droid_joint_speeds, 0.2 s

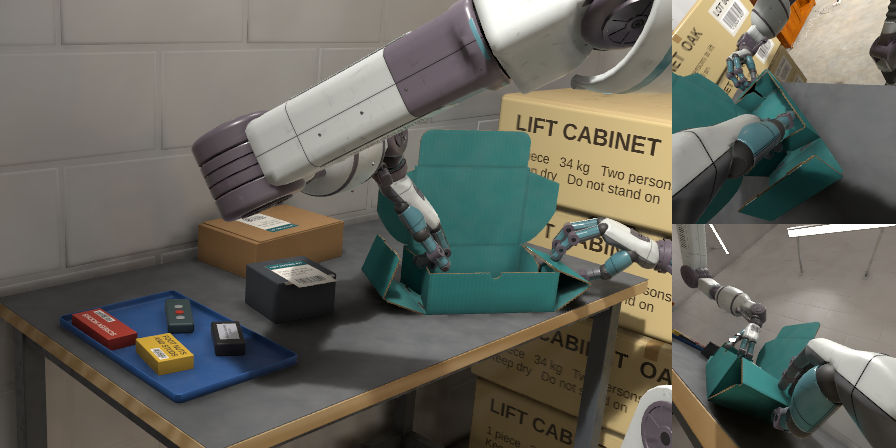R joints 12 21 -1 86 114 -62 -93, 611 -173 62, 40 72 -57, 28 50 82, 30, tips 21 33 153, 30 83 154, 6 83 154. L joints 52 45 -58 99 69 -66 -54, 628 173 73, 21 22 -95, 3 97 23, 0, tips 83 -118 99, 33 -100 130, 7 -105 137. Torso joints 555. Base. Camera -784 747 571, 92 -29 -27, -29 -96 6

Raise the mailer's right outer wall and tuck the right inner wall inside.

[0.34, 0.08, -0.26, -0.17, 0.06, -0.48, 0.11, 0.75, 0.000, 0.000, 0.000, 0.000, 0.000, 0.000, 0.000, 0.000, 0.000, 0.00, 0.01, 0.00, 0.00, 0.00, 0.00, 0.00, 1.00, 0.000, 0.000, 0.000, 0.000, 0.000, 0.000, 0.000, 0.000, 0.000, 0.000, 0.000, 0.000, 0.00]
